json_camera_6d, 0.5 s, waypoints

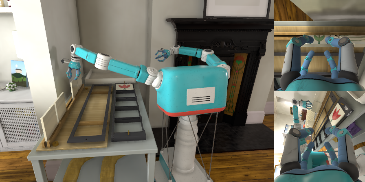R 190 -311 1604, -87 40 -28, 41 91 2, 42, tips 0 -27 123, 27 0 123, 0 28 123, -28 0 123. L -481 -104 1322, -24 91 33, -75 -39 53, 41, tips 0 28 123, 27 0 123, 0 -27 123, -27 0 123. Base. Camera 562, 0 -93 -36
{"right": {"position": [0.190, -0.311, 1.604], "rotation": [-0.267, 0.101, 0.959, 0.414, 0.910, 0.020], "gripper": 0.042, "thumb": [0.000, -0.027, 0.123], "index": [0.027, 0.000, 0.123], "middle": [0.000, 0.028, 0.123], "ring": [-0.028, 0.000, 0.123]}, "left": {"position": [-0.481, -0.104, 1.322], "rotation": [-0.616, 0.122, -0.778, -0.751, -0.389, 0.534], "gripper": 0.041, "thumb": [0.000, 0.028, 0.123], "index": [0.027, 0.000, 0.123], "middle": [0.000, -0.027, 0.123], "ring": [-0.027, 0.000, 0.123]}, "base": [0.000, 0.000, 0.000]}

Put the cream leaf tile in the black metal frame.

{"right": {"position": [0.190, -0.311, 1.604], "rotation": [-0.267, 0.101, 0.959, 0.414, 0.910, 0.020], "gripper": 0.042, "thumb": [0.000, -0.027, 0.123], "index": [0.028, 0.000, 0.123], "middle": [0.000, 0.029, 0.123], "ring": [-0.029, 0.000, 0.123]}, "left": {"position": [-0.482, -0.078, 1.330], "rotation": [-0.616, 0.123, -0.778, -0.751, -0.388, 0.534], "gripper": 0.030, "thumb": [0.000, 0.021, 0.123], "index": [0.021, 0.000, 0.123], "middle": [0.000, -0.021, 0.123], "ring": [-0.021, 0.000, 0.123]}, "base": [0.000, 0.000, 0.000]}
